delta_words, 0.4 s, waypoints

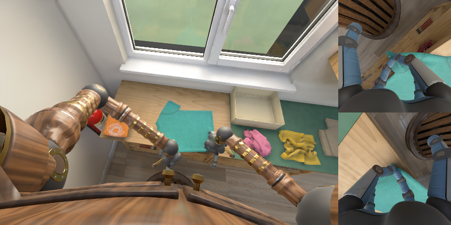R 284 1020 265, 0 100 -1, -100 0 3, 0, tips 0 -10 179, 116 0 177, 0 10 180, -116 0 176. L 4 1021 197, 0 100 0, -99 0 16, 0, tips 0 8 180, 116 0 177, 0 -11 180, -116 0 177. Base. Camera 1896, 0 88 47, 100 0 0

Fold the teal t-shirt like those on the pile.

R up 1 open 1t500527481i500500500m500462470r500500500 L up 3t500470479i500500500m500539470r500500500 B500500500
